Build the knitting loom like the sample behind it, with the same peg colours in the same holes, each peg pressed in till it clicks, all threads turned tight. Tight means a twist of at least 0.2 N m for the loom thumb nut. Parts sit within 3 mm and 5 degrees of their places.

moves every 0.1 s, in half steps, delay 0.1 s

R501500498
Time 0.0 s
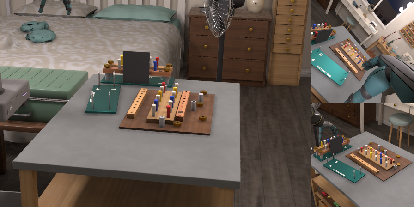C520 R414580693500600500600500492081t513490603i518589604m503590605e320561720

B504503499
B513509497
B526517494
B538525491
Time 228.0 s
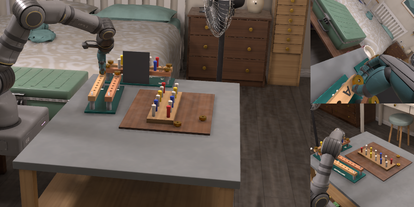C520 R449647742500600499498501600020t511522604i518555605m504555605e398577668

R501500498501624498500i500491498m500495499
R501498498501608498500
R501498498503596499500i499489497
R500498500503590499500t503514496
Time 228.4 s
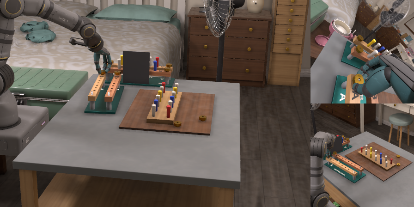C520 R449647742500600498562501578018t512524604i518555605m503554605e380571673

R500498500501590498500
R500498500501592498500
R501498498499604497500
R503498499499616497500
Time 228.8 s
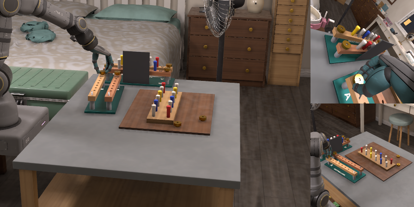C520 R449647742499600500592501538018t512525604i518556605m503555605e376570676

R503498499500608496500
R503498499500586496500
R504498497499564497500
R502498496499552497500
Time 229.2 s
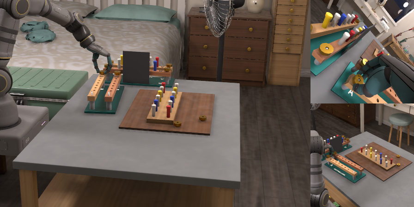C520 R449647743500600500599500483018t511524604i518555605m503555605e383572681

R502498496498548499500t506515496i499490497m500495498
R501498498500500500500
hold
hold
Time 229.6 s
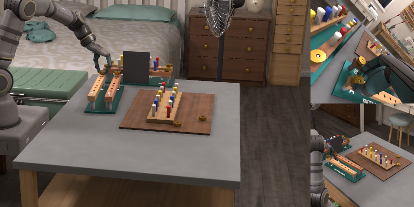C520 R449647743501600500594499467018t513524604i518553605m503554605e387574685

hold
hold
Rt501514496i499492497
R500500496502492501500t501507498i499496499m500498499
R501500494502484501500t500499500i501500500m500501500
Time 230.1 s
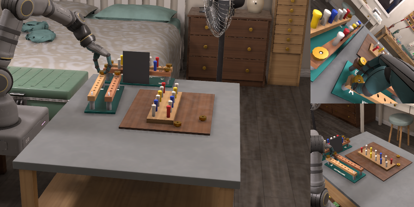C520 R449647743501600500596499472017t515524604i518554605m503554605e385574683

R503500495502468501500i500501500
R503500495502456501500t500499500i500502500m500502500
R502500496500446500500t500499500i500502500m500503500
R500500496500442500500t499498500i500503500m500504500
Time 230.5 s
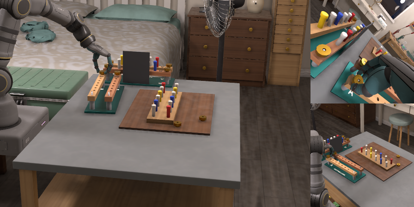C520 R449647742500600501599500485021t516521605i518556605m503555605e383572681

R501498498500446500500
R501498498500456500500
R501498498500472500500t499499500i500501500
Rt498499500
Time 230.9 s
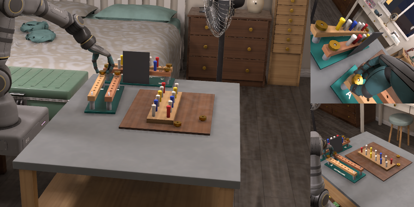C520 R449647742500600500599500515026t515520605i518558605m503559605e379571678

Ri499501500
hold
hold
R498500499500506500500t499503500i500497500m500498500
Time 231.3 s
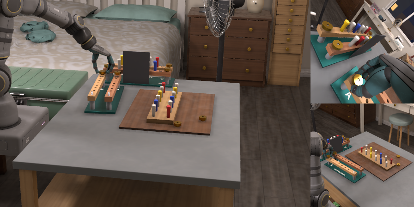C520 R449647742500600500598500521028t513519605i518559605m503559605e378571677

R498502499500514500500t499509500i500491500m500492500
R498502499500526500500t500505500i500496500m500498500
R498500499500536500500t501512497i500493498m500497499
R498500499500542500500t503522491i499485494m501496497
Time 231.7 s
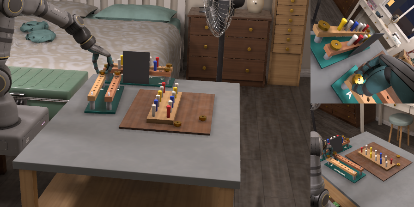C520 R449647742500600500599500513020t512523605i518557606m503555605e378571678

R500500500500544500500t504530486i499480491m501492496
R501500498500546500500t505528487i499479492
R501498498500546500500t506529487i499478491m500490497
R501498498500546500500t508529487
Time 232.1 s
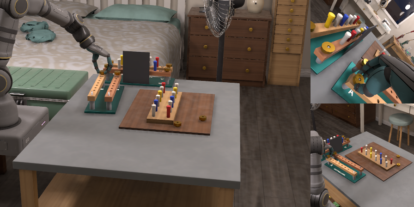C520 R449647742500600500599500488016t509527603i518555605m504555604e382572680

R501498498500546500500
R499498497500546500500t510529486
R499498497500544500500
R499500497500536500500
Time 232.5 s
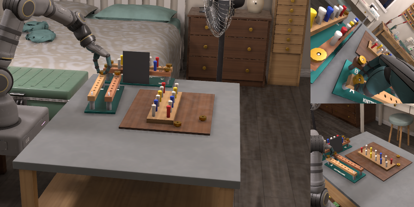C520 R449647743500600500593500463016t509526604i516555605m503554604e386574684

R499500497500528500500
R499500497500520500500
R499498497499516502500
R499498497500516500500t511530486
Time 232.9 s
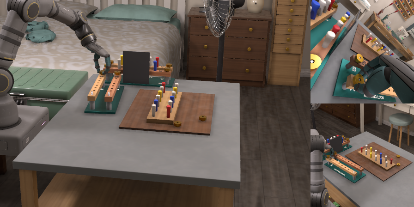C520 R449647743500600500586500449016t509526604i516555605m503554604e389576687

R499498497500516500500
R499498497502516501500
R499500497502516501500
R499500497500516500500
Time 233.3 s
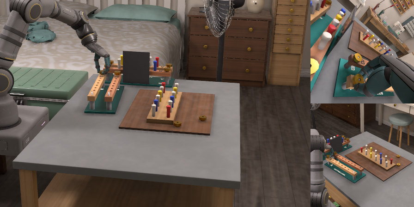C520 R449647743500600501581500441016t509526604i516555605m503554604e391577689

R499500497500516500500
R501498498500496500500
hold
hold
